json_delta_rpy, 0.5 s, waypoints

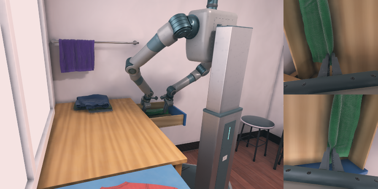R 542 -107 671, 41 -11 -91, 88 -23 42, 8. L 597 104 671, 41 -11 -91, -88 22 -42, 8. Base. Camera -744 1044 1335, 79 -54 -28, -56 -83 3

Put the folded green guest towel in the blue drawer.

{"right": {"position": {"x": -6.6, "y": 2.5, "z": -7.8}, "rotation": {"roll": 0.3, "pitch": 0.5, "yaw": -0.2}, "grip": 0.04}, "left": {"position": {"x": -6.1, "y": 1.8, "z": -6.9}, "rotation": {"roll": 0.2, "pitch": -0.3, "yaw": -0.4}, "grip": 0.05}, "base": {"forward": -0.1, "left": 0.1, "turn_left": 0.0}}
